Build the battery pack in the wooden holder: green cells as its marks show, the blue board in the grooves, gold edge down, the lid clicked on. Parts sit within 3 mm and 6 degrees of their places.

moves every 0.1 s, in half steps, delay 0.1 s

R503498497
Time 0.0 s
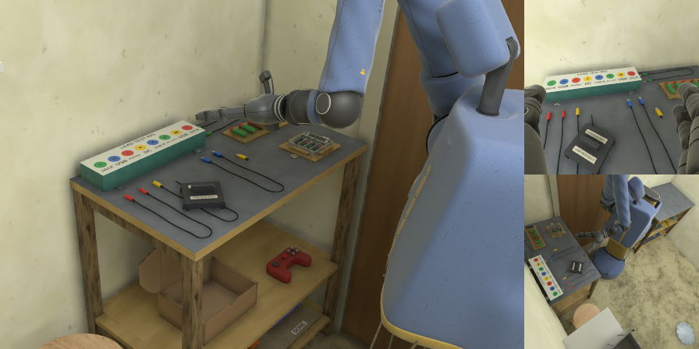C530 R493649584440538571577505563152t500408677i515590678m485590678e563520567

B500503501
B501511502
B501522504
R497496491 B502533507
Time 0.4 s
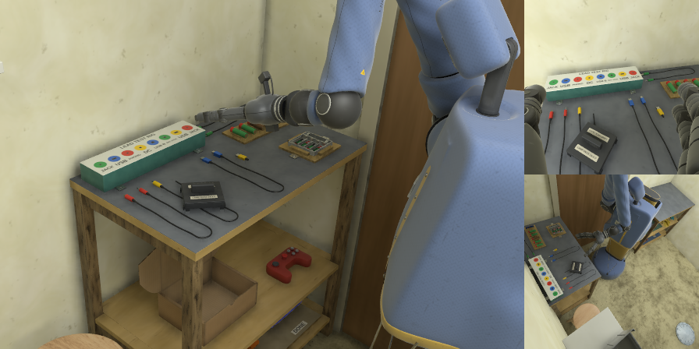C530 R492649581440538570577505563152t500408677i515590678m485590678e562520565

B503543510
B503551511
B503559512
B503564514
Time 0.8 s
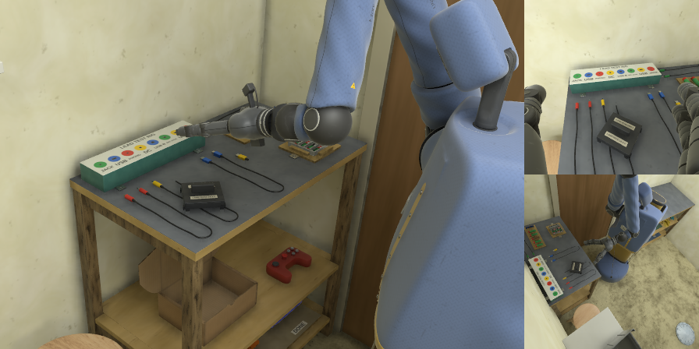C530 R482649559438538569575505566152t500408677i515590678m485590678e554520547

R503498497 B504568515
B504570515
B504570515
B503567515
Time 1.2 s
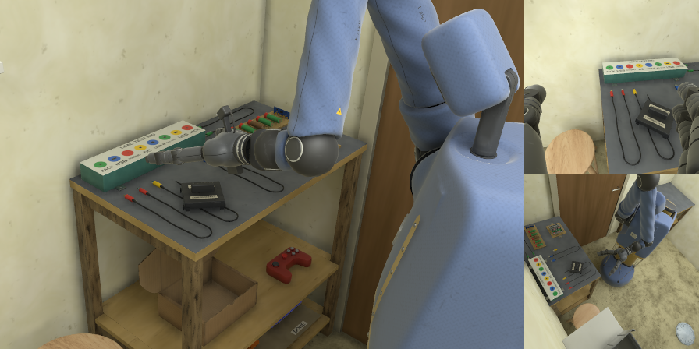C530 R470649526435538566573505569152t500408677i515590678m485590678e543520518

B503563514
B503558512
B503550511
B502541509
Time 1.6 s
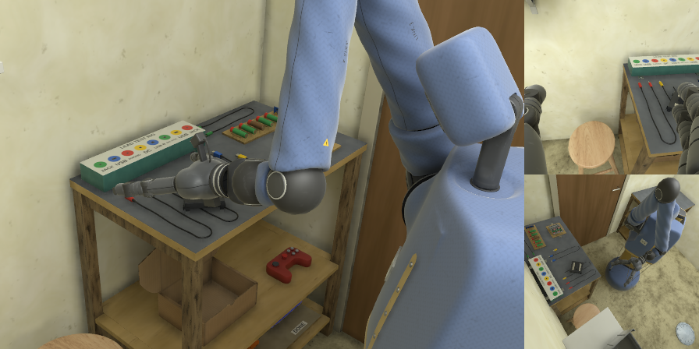C530 R461649496433538564570505571152t500408677i515590678m485590678e533520491

B502531507
B501520504
hold
hold
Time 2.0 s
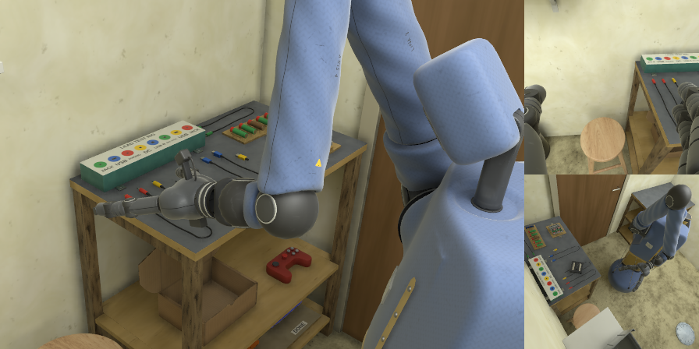C530 R456649482432538563569505572152t500408677i515590678m485590678e528520476

hold
hold
hold
hold
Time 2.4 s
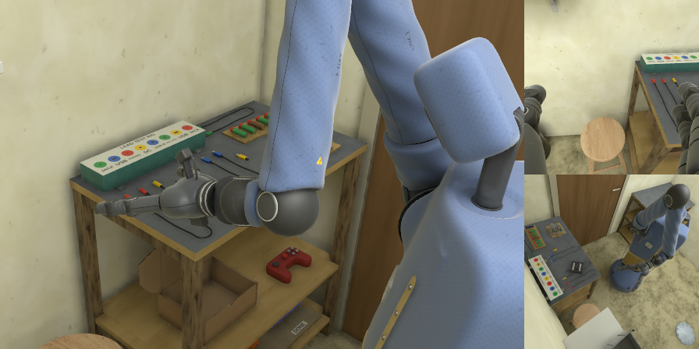C530 R457649484432538562569505573152t500408677i515590678m485590678e528520476

hold
hold
R502500496
R501502494499500498500
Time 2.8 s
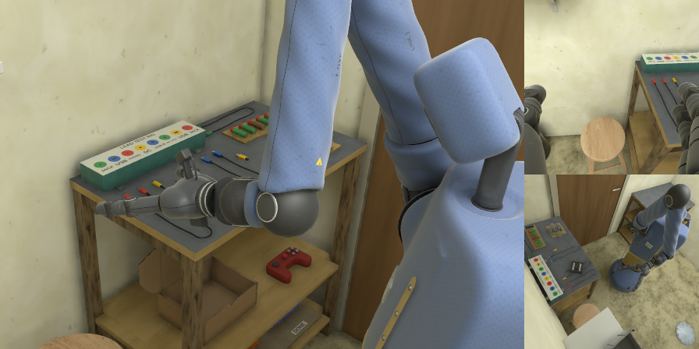C530 R457649483432538562569505572152t500408677i515590678m485590678e528520476

R500502493
R500502493497498500500
R501504492497498500500
R501506492496498498500e485506519
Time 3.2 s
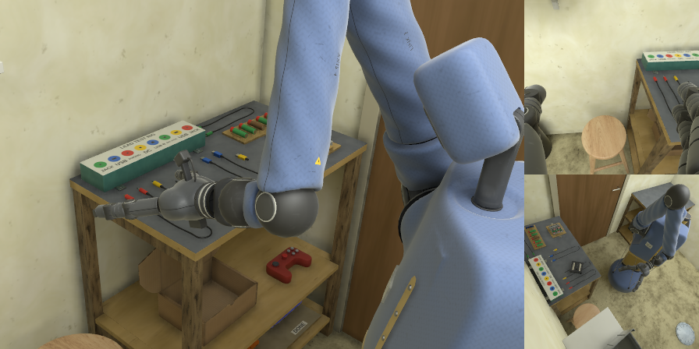C530 R456650482431539561568506573152t500408677i515590678m485590678e528520476

R499508488e481508522
R499510488495498496500e484508522
R499510486495498496500e486508521
R501510484495498496500e483508523
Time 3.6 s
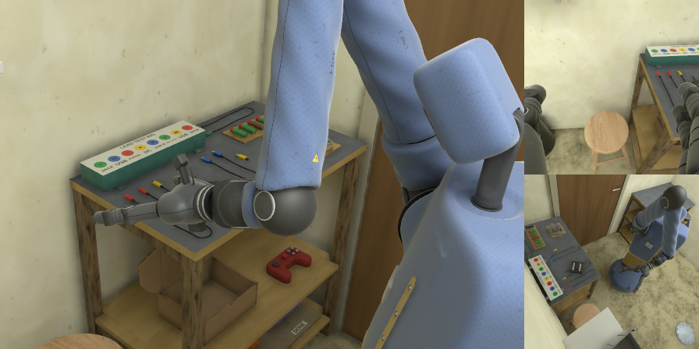C530 R456652481432543559568506573152t500408677i515590678m485590678e525521480

R499514483495498496500e481512525
R498512484494498495500e481510527
R498512484492498496500e480510530
R498514481492498496500e479512531
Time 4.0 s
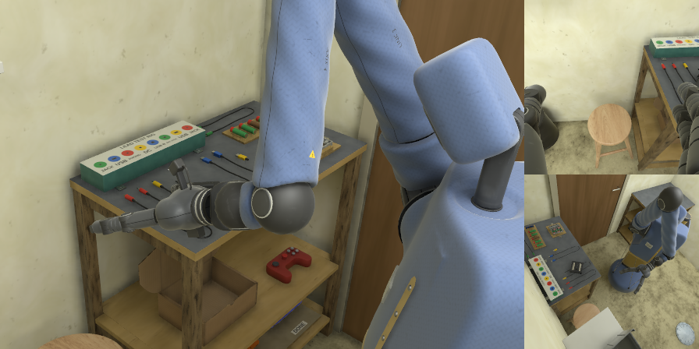C530 R455655478432547556567507574152t500408677i515590678m485590678e522523484

R499516478491498494500e477516533
R499516478491498494500e477514535
R499516478491496494500e475516537
R499518478491496494500e475520539
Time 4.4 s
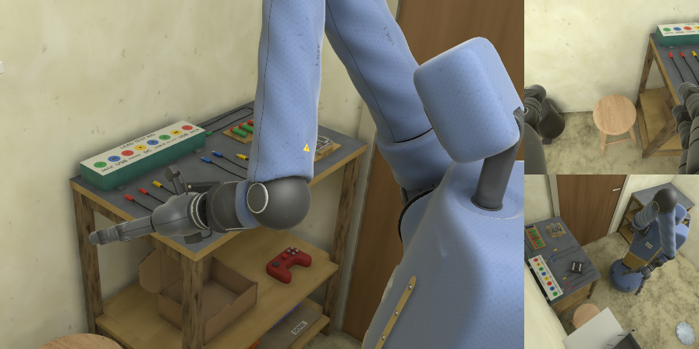C530 R455659474433553552566510574152t500408677i515590678m485590678e518525490

R497516477489496496500e474520542
R499518476488498494500e473522543
R498516474488498494500e473522543
R498516474488498494500e472526546
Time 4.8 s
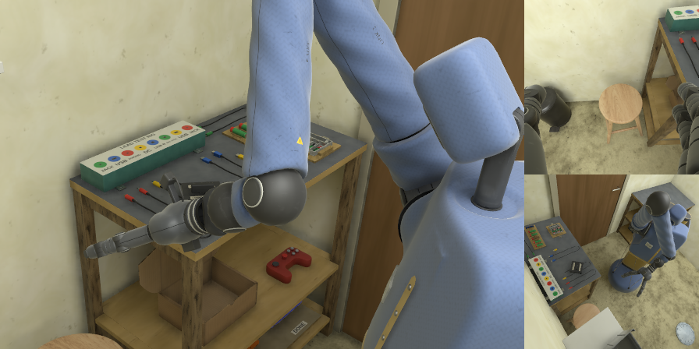C530 R454663469435560547565513575152t500408677i515590678m485590678e513529497

R498516474488496494500e472528549
R498516474487496493500e473530551
R498516474487496493500e473530553
R498514474485498494500e473534553
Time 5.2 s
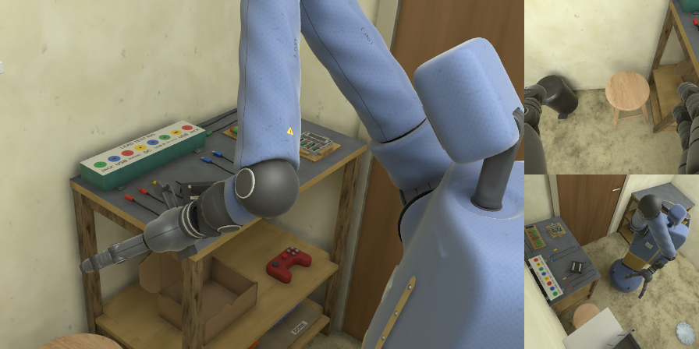C530 R453667464437567539564516575152t500408677i515590678m485590678e508534505

R496514475485498494500e472536556
R496512475485498494500e472538556
R495512474485498494500e472540559
R497512472484498492500e472544559
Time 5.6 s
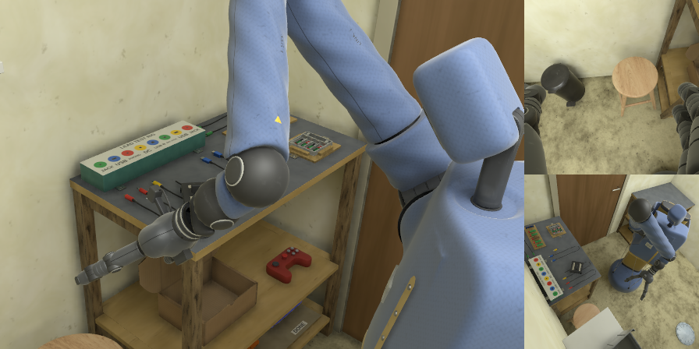C530 R453671459440574531564521574152t500408677i515590678m485590678e503541515

R496510475482498493500e475546562
R495508476482498493500e476548564
R493508478482498493500e477552563
R494506479482500493500e477554563
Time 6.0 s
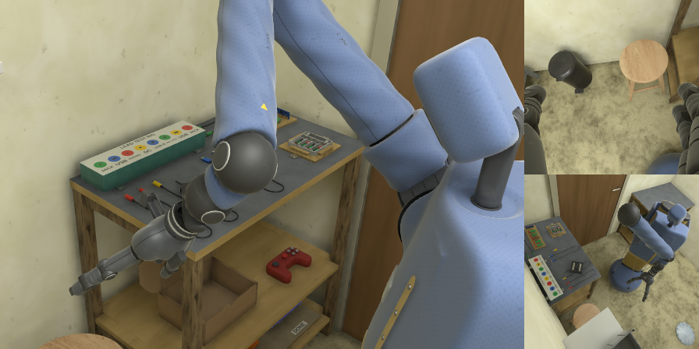C530 R451673454444580521565527571152t500408677i515590678m485590678e498549526

R493506480482500493500e480556563
R491504482481500495500e483560566
R492504483481500495500e484562565
R492502486481502495500e486562564
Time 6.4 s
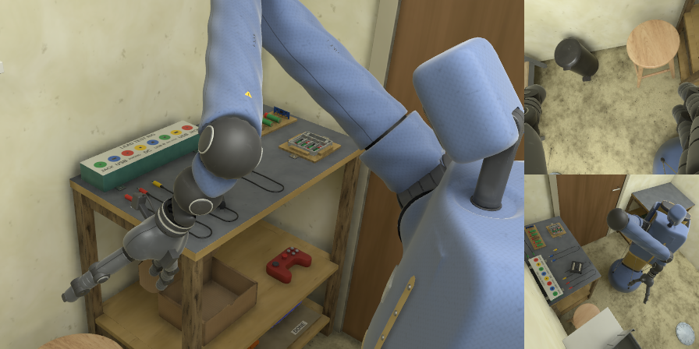C530 R449675450448584511566533567152t500408677i515590678m485590678e494560538

R492504489482502493500e486566564
R490504490482502493500e489568564
R491502492481504492500e491570564
R491502494480504493500e496570564
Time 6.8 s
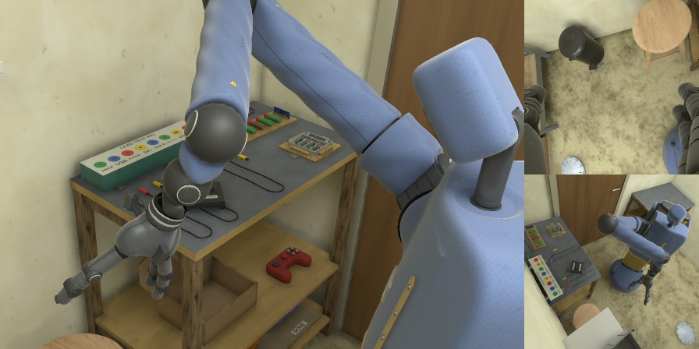C530 R447676448452588500569538561152t500408677i515590678m485590678e491572549

R492502496480504493500e497572562
R493502498482504493500e498572560
R493502500481506492500e501576557
R492502503481506492500e504576558
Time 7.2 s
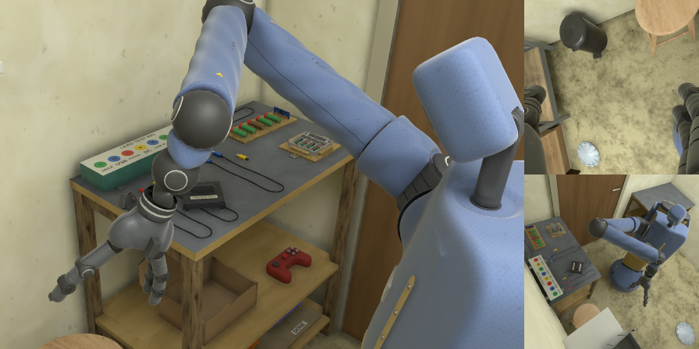C530 R446677447457590490574541554152t500408677i515590678m485590678e490585561

R492502506481506492500e506578558
R493504508481506492500e510578556
R493504510481508492500e513576553
R492502516481508492500e517580555
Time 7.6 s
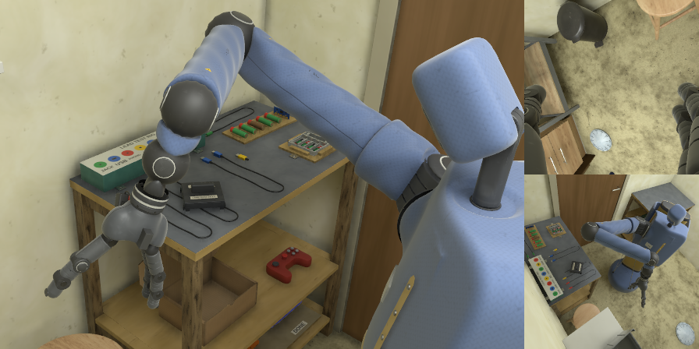C530 R444678449462590479579543544152t500408677i515590678m485590678e491600571

R493504518481508492500e519580551
R491506522483508491500e523578553
R491506524483510491500e526576551
R491506527481510492500e532580551
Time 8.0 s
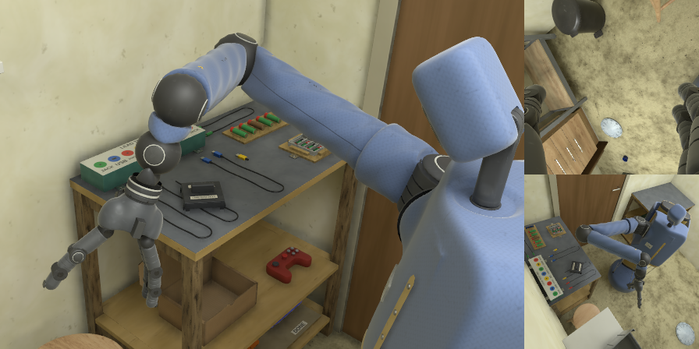C530 R442679453467589470584543533152t500408677i515590678m485590678e494614581

R490506530482510493500e534576547
R489506536484512492500e536574548
R489508538484512492500e540572545
R490510543484512492500e544574544
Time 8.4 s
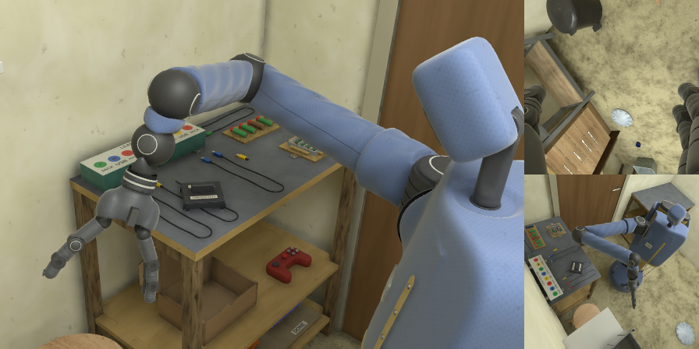C530 R439680460469587462589541521152t500408677i515590678m485590678e500629590

R491510547484512492500e550570545
R493512550484512492500e552568546
R493510553484514492500e554566542
R494514555487514493500e559560541
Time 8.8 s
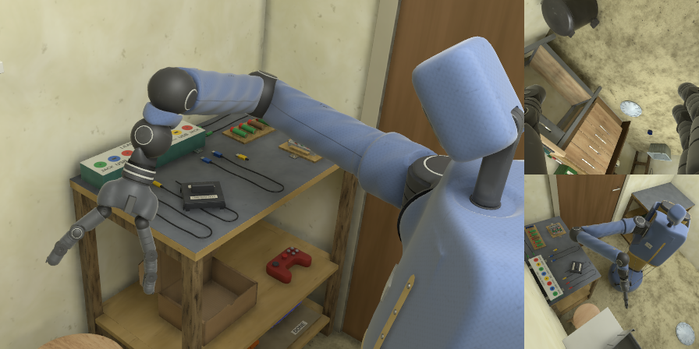C530 R437683471471584454593537508152t500408677i515590678m485590678e509643599

R495516559487514493500e558560536
R497516562487514493500e564556537
R498516567488514494500e568556536
R499518568490514493500e569552535
